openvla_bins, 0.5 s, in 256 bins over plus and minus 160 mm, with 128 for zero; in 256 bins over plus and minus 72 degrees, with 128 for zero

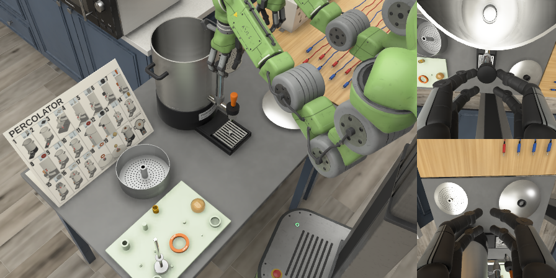R 209 -397 1517, -1 59 81, 75 54 -39, 12, tips 19 -14 146, 18 14 147, -18 14 147, -18 -14 146. L 51 -219 1312, -1 59 80, 63 -62 46, 32, tips 19 24 147, 18 -24 146, -18 -21 146, -18 21 146. Base. Camera 1256, 1 -59 -81

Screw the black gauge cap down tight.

128 128 128 128 128 128 24 128 128 128 128 128 128 128 128 128 128 128 128 117 132 126 127 179 198 27 128 119 124 128 144 122 128 143 122 128 113 122 128 128 128
